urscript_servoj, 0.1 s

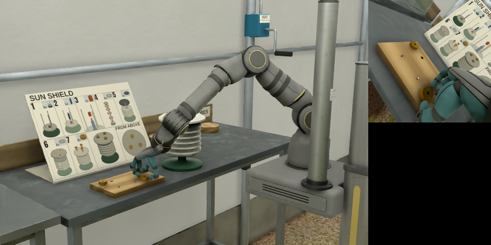R joints -43 41 25 91 -70 45 96, 372 434 860, 0 0 -100, 98 22 0, 22, tips 13 16 90, 14 63 91, 5 37 62. Torso joints 516. Base. Camera -687 1350 1355, 68 -70 -22, -72 -70 0
servoj([-0.7483, 0.7215, 0.4406, 1.5883, -1.2181, 0.7899, 1.6826])
rq_move(186)
set_thumb([0.013, 0.016, 0.090])
set_index([0.014, 0.063, 0.091])
set_middle([0.005, 0.037, 0.062])
set_torso([0.516])
set_base([0.000, 0.000, 0.0000])

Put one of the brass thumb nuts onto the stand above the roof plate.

servoj([-0.7496, 0.7221, 0.4414, 1.5863, -1.2172, 0.7911, 1.6822])
rq_move(202)
set_thumb([0.014, 0.021, 0.090])
set_index([0.015, 0.058, 0.091])
